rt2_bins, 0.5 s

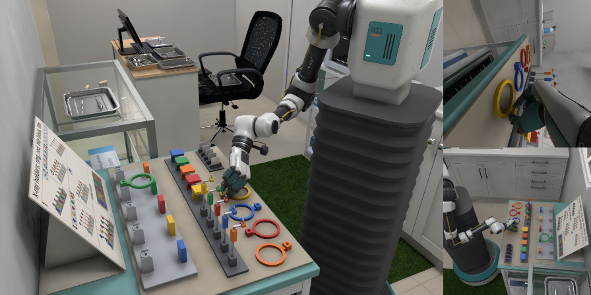R 413 -270 25, 60 -33 -73, 51 86 2, 5, tips 15 31 124, 16 59 125, 7 43 70, -10 40 62, -21 40 56. Base. Camera 1153 293 686, -69 -54 -48, -61 79 -1

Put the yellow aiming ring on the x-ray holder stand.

0 126 130 137 128 128 128 255 128 128 128 128 128 127 128 128 125 128 129 126 127 129 126 128 128 128
